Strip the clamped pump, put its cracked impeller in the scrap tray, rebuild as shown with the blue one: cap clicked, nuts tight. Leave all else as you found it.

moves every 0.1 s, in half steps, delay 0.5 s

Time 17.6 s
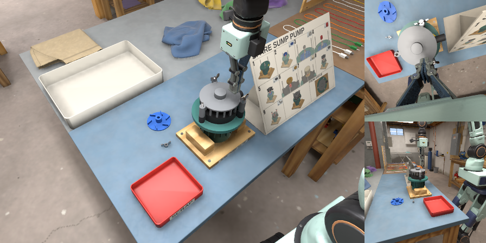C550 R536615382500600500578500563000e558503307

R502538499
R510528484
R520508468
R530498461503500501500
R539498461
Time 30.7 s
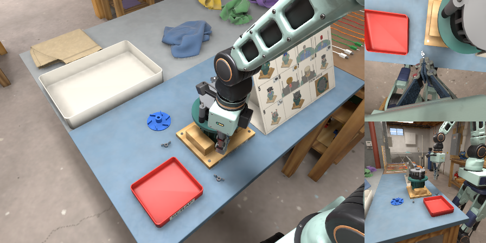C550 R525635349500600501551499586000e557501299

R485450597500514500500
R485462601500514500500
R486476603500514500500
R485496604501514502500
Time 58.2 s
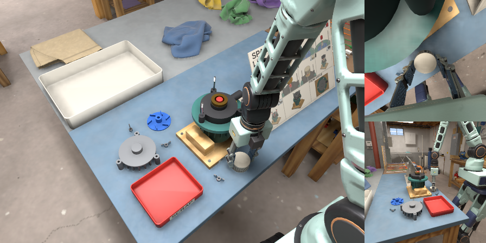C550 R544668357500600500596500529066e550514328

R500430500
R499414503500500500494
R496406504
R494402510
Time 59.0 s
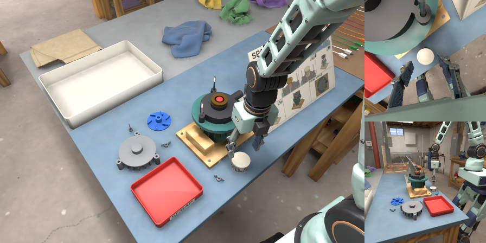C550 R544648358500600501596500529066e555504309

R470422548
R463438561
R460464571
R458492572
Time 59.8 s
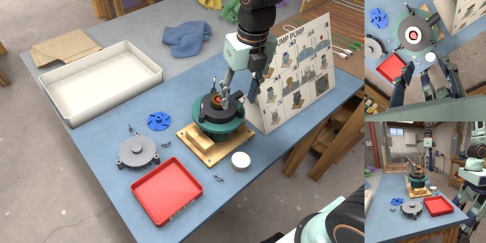C550 R534612374500600500596500529066e559501301

R497544508
R499528503
R500514500
R499504498
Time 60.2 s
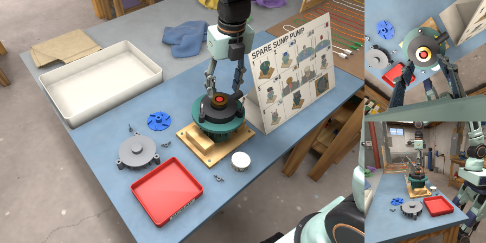C550 R527619386501600499596500529066e553506311

hold
hold
R500500500500500500470
hold
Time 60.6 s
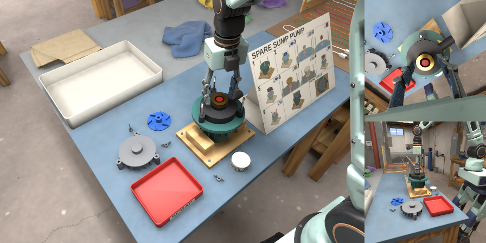C550 R527627388500600500596500529066e549509317

hold
hold
hold
hold
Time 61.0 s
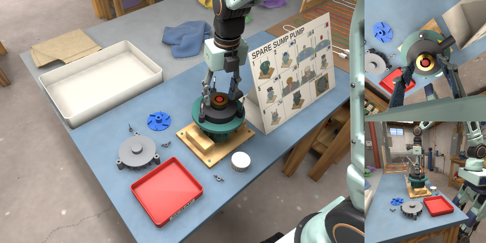C550 R527627387500600500596500529065e549509317

R500492500
R500474500
R504452498
R512438496
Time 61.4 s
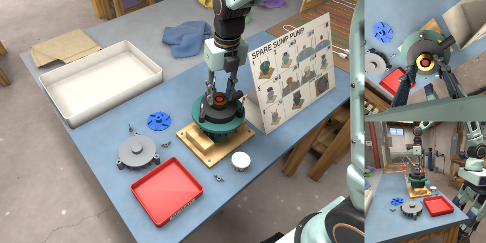C550 R527627387500600500596500529045e549509317

R528434493
R554436487
R579452479
R595474475
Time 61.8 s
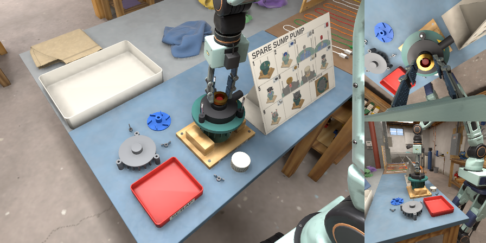C550 R527624387500600500596500529045e550508316

R595502475
R589530476
R581556478
R569574481
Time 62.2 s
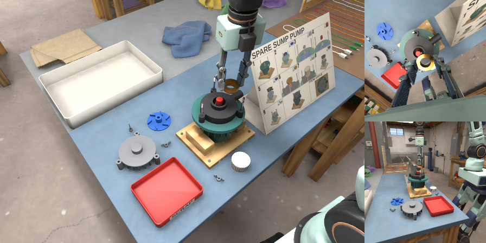C550 R538609384500600501596500529045e558503306

R554584487
R542592490
R532598493
R524600495
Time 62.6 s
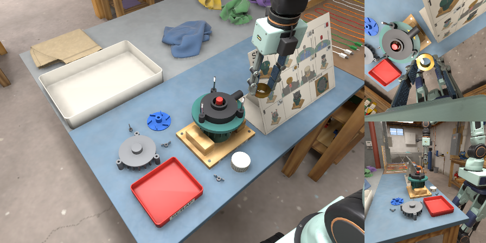C550 R556613380499600500596501529045e563501302

R517598494
R512600496
R508594498
R504582498
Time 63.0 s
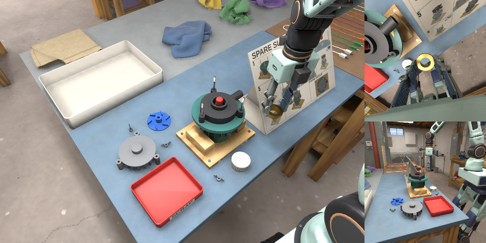C550 R568635377500600500596500529045e563505313

R502568499
R500548500
R500530500
R500512500
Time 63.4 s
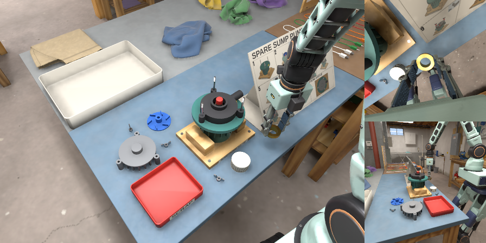C550 R571655376500600500596500529045e562511325

hold
hold
R500500500
hold
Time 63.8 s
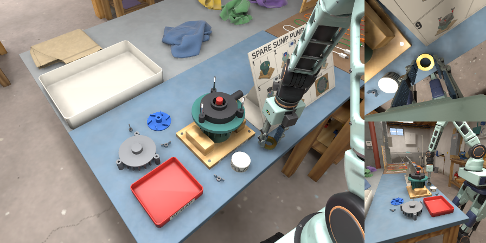C550 R571669376500600500596500529045e563519338

hold
hold
hold
hold
hold
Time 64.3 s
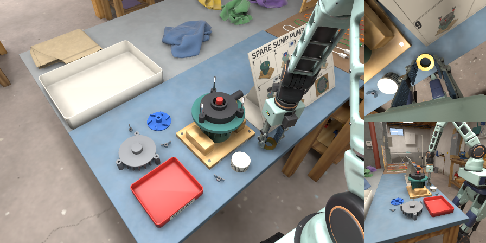C550 R571669376500600500596500529045e563520338

hold
R500500500500500500514
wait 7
R500498500
R500484500
R500466500
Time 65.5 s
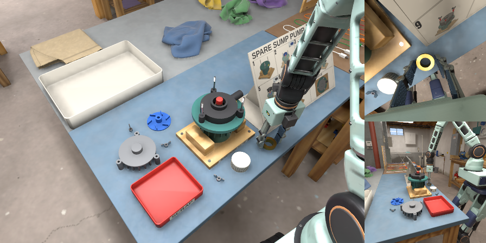C550 R571669376500600500596500529059e563519338

R495440498
R488418495500500500508
R478408491
R468410489
R460410491
